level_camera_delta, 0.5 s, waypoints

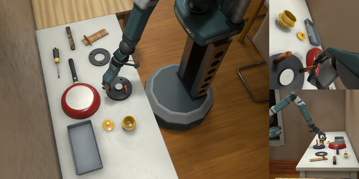R -116 1220 736, -22 97 10, -58 -4 -82, 2, tips 18 35 106, 20 58 108, 6 45 63. Base. Camera 1293, 1 87 50, 100 -2 0

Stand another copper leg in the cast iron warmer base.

R500505501500500500498t503516492i502482487m500499500 B500500499
